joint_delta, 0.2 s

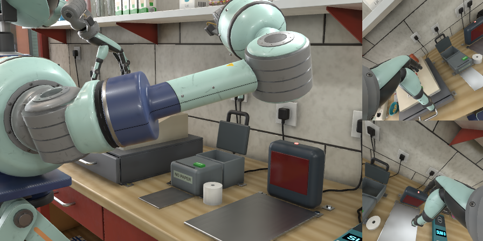R joints 109 43 -82 102 -107 90 -112, 590 -186 317, 3 5 -100, 98 -18 2, 56, tips 15 -2 124, 15 94 125, 6 44 74, -10 40 66. L joints -5 129 36 128 105 -63 59, 428 242 346, 0 0 -100, -100 0 0, 96, tips 15 12 123, 21 -106 124, 4 -106 125, -13 -107 122. Torso joints 393. Camera -199 -802 448, 64 74 -20, 75 -66 0

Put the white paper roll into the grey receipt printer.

R471466480552453521663493t500508501i500491501m500500500r500500499
